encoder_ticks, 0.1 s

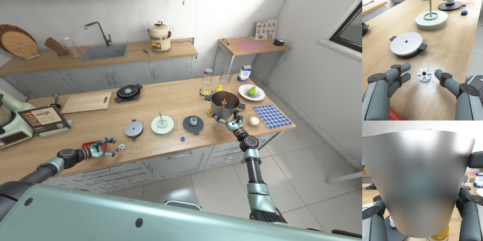R joints 4 7 89 91 -27 6, 651 -172 227, 89 45 0, 45 -89 0, 126, tips 0 -75 145, 12 69 147, -12 66 147. L joints -31 58 83 134 -32 -20, 412 468 63, 66 -43 -62, -65 -73 -19, 48, tips 0 33 145, 12 -32 147, -12 -32 147. Torso joints 929. Base. Head 8 52. Camera 129 12 763, 61 9 -79, 14 -99 0
2094,2122,3058,3085,1740,2115,126,0,-75,145,12,69,147,-12,66,147,1692,2713,2996,3576,1683,1817,48,0,33,145,12,-32,147,-12,-32,147,929,0,0,2048,2139,2639

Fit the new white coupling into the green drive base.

2093,2122,3061,3086,1741,2115,111,0,-31,150,12,22,150,-12,35,150,1690,2714,2995,3580,1682,1813,48,0,34,145,12,-31,147,-12,-32,147,929,0,0,2048,2139,2639
